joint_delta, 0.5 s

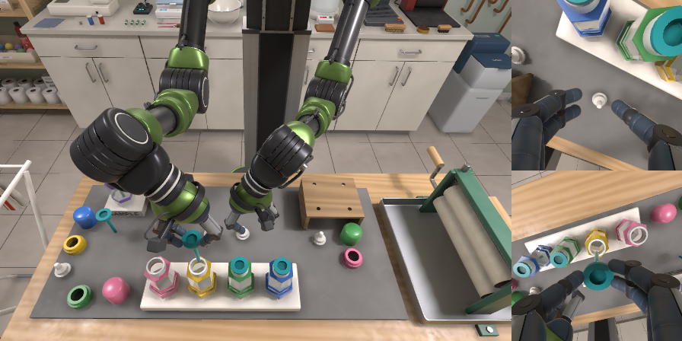R joints 4 51 67 42 -107 114, 731 -194 250, -1 0 -100, -20 -98 0, 29, tips 0 -23 145, 12 22 146, -12 23 146. L joints -25 36 76 26 -84 139, 638 -81 141, -1 3 -100, 35 -93 -4, 36, tips 0 27 145, 12 -26 146, -12 -26 147. Torso joints 671. Base. Camera 988 -83 734, -66 1 -75, 0 100 2

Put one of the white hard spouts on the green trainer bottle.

R503510469500509472485t500508498i500494498m500492498 L444427524417593626501i500499500m500500500 B500500500
